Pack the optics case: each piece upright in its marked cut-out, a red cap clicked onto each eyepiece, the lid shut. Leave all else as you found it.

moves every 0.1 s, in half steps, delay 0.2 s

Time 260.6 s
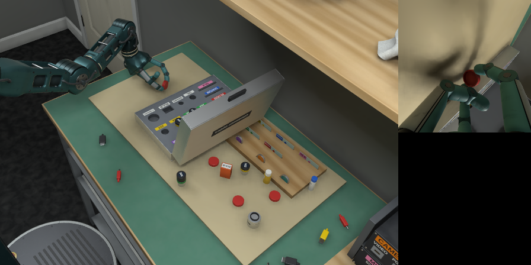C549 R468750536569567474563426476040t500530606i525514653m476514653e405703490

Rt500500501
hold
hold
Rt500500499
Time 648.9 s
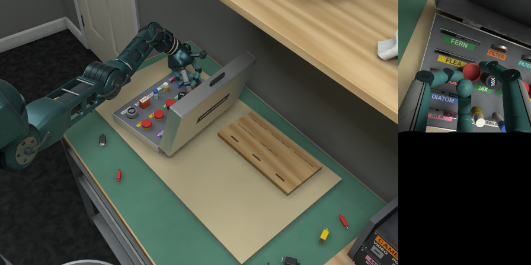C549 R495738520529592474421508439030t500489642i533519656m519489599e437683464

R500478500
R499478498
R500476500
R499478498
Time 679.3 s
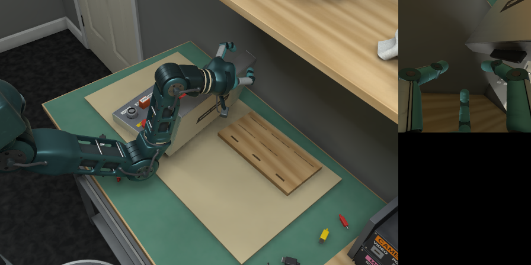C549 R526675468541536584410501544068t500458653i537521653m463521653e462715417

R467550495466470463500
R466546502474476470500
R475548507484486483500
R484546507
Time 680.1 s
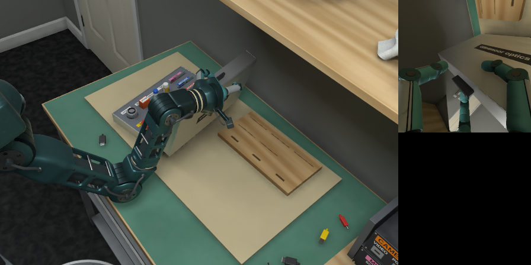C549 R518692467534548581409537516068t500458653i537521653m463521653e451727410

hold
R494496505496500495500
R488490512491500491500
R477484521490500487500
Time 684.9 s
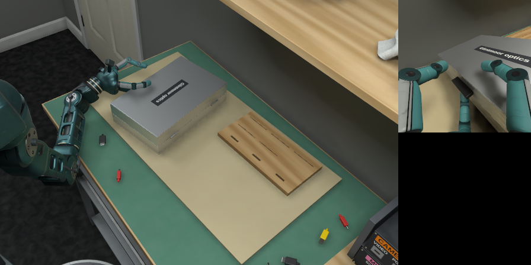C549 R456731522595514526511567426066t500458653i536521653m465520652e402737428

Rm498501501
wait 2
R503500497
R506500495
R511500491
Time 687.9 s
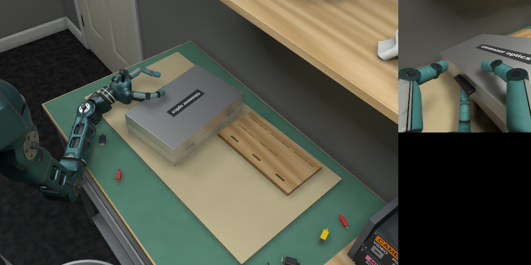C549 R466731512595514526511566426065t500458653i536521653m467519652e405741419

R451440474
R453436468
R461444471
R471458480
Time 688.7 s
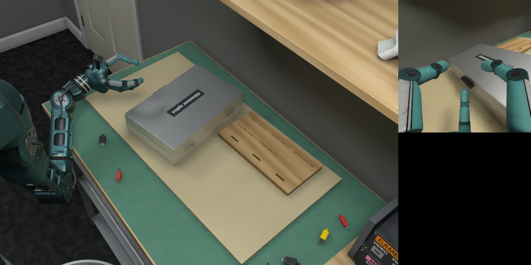C549 R452714506595514527511566426067t500458653i536521653m464521652e401742416

hold
hold
hold
hold
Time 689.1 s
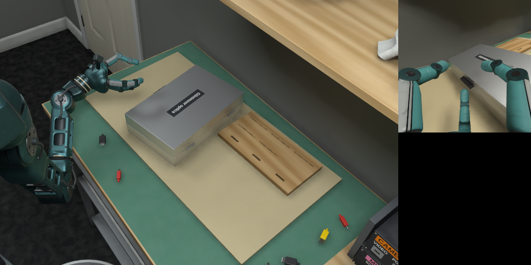C549 R452714506595514527511566426067t500458653i536521653m464521652e401742416

hold
hold
hold
hold
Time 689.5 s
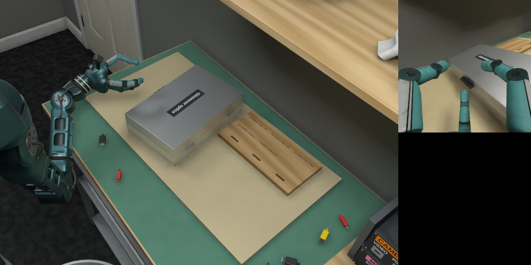C549 R452714506595514527511566426067t500458653i536521653m464521652e401742416

done
